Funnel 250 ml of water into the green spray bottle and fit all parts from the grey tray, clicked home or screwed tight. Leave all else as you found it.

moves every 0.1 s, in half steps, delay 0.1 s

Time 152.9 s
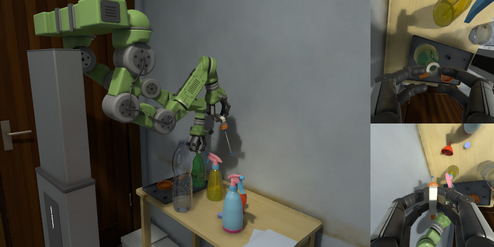C512 R542560572529591529417539461009t519490646i518515646m482513645r482488645e477552516 L514619620487598483445479420026t518522631i518480631m482482630r482518630e456530601

Lt500512503i500486503m500484504r500515504
Lt500513509i500484511m500482512r500518512
Lt500515514i500483514m500482515r500518515
Lt500515511i500482511m500482511r500518511
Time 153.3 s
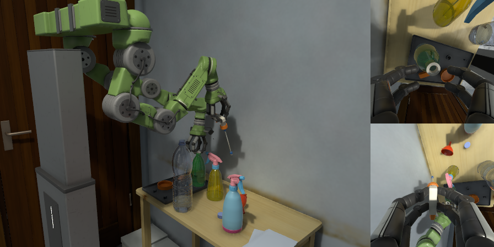C512 R542560572529591529417539461009t519490646i518515646m482513645r482488645e477552516 L514619620487598483445479420058t518537638i518463639m482463638r482537638e456530601

Lt500515505i500483505m500483505r500517505
Lt500515502i500485502m500485502r500515502
hold
Lt500506500
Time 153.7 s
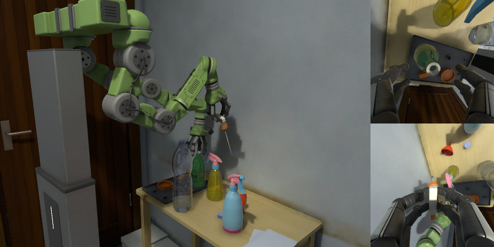C512 R542560572529591529417539461009t519490646i518515646m482513645r482488645e477552516 L514619620487598483445479420099t518557647i518442647m482442647r482558647e456530601

hold
hold
hold
hold
